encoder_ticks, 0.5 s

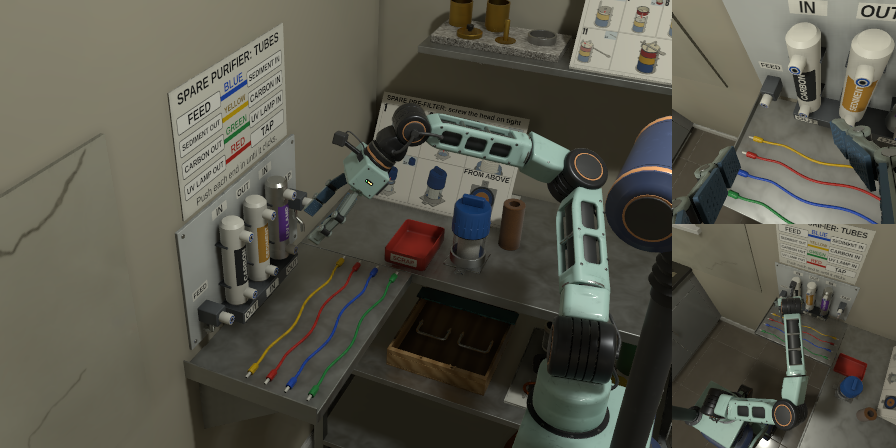R joints 79 64 112 98 121 -64 -2, 589 -74 308, 57 35 -74, 52 -85 0, 95. Torso joints 323. Base. Camera -30 1148 1189, 36 -76 -54, -90 -43 0
2942,2780,3323,3168,3427,1322,2021,95,323,0,0,2048

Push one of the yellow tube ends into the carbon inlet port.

2811,2898,3235,3093,3423,1278,1781,55,323,0,0,2048
